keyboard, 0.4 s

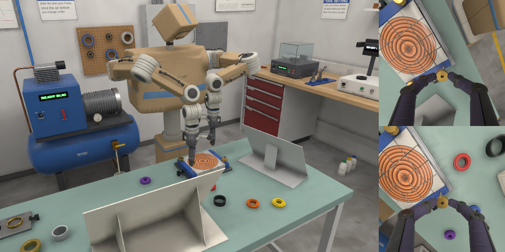R 5 630 1011, 0 100 0, -13 0 -99, 21, tips 0 -18 146, 0 19 146. L 109 628 1192, 0 100 0, 0 0 100, 20, tips 0 19 145, 0 -18 146. Base. Camera 728, -1 41 91, 100 1 0

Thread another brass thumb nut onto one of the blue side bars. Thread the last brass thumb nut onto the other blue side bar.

R> a8 f10 w3 x15 L> d8 f10 w2 x15
